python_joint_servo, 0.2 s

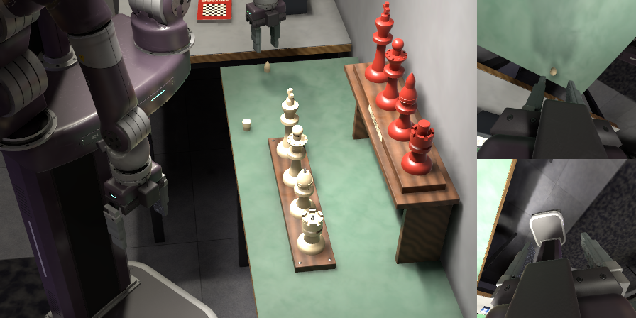R joints -8 12 29 126 0 13 8, 314 -151 202, 0 0 -100, 0 -100 0, 94. L joints 96 42 33 83 1 23 -122, 21 591 93, 1 0 -100, -42 -91 0, 42. Torso joints 806. Base. Camera 1049 -726 1163, -49 57 -66, 77 64 -2
right.servo_j([-0.141, 0.211, 0.502, 2.205, 0.008, 0.225, 0.133])
right.gripper.move(0.094)
left.servo_j([1.672, 0.734, 0.575, 1.442, 0.023, 0.394, -2.128])
left.gripper.move(0.042)
torso.move(0.806)
base.move(0.000, 0.000, 0.000)

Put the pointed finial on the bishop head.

right.servo_j([-0.139, 0.212, 0.502, 2.205, 0.005, 0.224, 0.134])
left.servo_j([1.693, 0.826, 0.570, 1.367, 0.001, 0.370, -2.100])
